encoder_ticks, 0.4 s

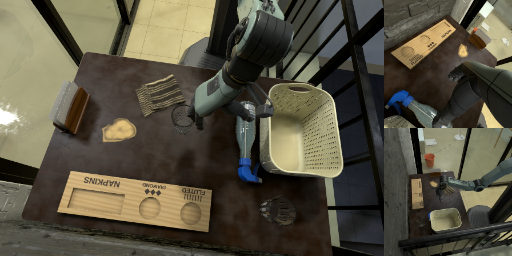R joints -10 32 80 -12 -109 78, 682 100 887, -11 42 -90, 30 -85 -43, 115, tips 20 -11 148, 28 123 149, 5 123 150, -16 124 145. Torso joints 657. Base. Camera 929 70 1401, -36 -7 -93, -35 93 6
1933,2417,2962,1916,813,2932,115,20,-11,148,28,123,149,5,123,150,-16,124,145,657,0,0,2048

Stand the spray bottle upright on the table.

1840,2471,2776,1782,794,2969,115,19,-11,148,28,123,149,6,124,150,-16,124,145,657,0,0,2048
